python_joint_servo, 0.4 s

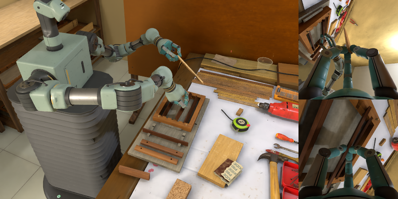R joints 97 -3 -109 83 -129 63 -96, 570 168 58, 45 30 -84, 89 -11 43, 3, tips 0 -12 147, 6 6 144, -6 6 144. L joints -3 49 31 111 -91 66 4, 480 394 189, 77 -63 -11, 61 66 44, 3, tips 0 13 147, 6 -5 145, -5 -5 145. Torso joints 263. Base. Camera 668 -801 911, -21 73 -65, 96 27 -1
right.servo_j([1.686, -0.060, -1.896, 1.446, -2.246, 1.100, -1.681])
right.gripper.move(0.003)
right.move_thumb(0.000, -0.012, 0.147)
right.move_index(0.006, 0.006, 0.144)
right.move_middle(-0.006, 0.006, 0.144)
left.servo_j([-0.046, 0.857, 0.534, 1.934, -1.590, 1.158, 0.063])
left.gripper.move(0.003)
left.move_thumb(0.000, 0.013, 0.147)
left.move_index(0.006, -0.005, 0.145)
left.move_middle(-0.005, -0.005, 0.145)
torso.move(0.263)
base.move(0.000, 0.000, 0.000)

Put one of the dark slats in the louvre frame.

right.servo_j([1.671, -0.052, -1.893, 1.446, -2.259, 1.080, -1.675])
right.gripper.move(0.000)
right.move_thumb(0.000, 0.003, 0.139)
right.move_index(-0.006, -0.003, 0.136)
right.move_middle(0.005, -0.003, 0.136)
left.servo_j([-0.046, 0.857, 0.534, 1.933, -1.590, 1.158, 0.062])
left.gripper.move(0.000)
left.move_thumb(0.000, 0.000, 0.141)
left.move_index(-0.004, 0.002, 0.138)
left.move_middle(0.005, 0.004, 0.138)
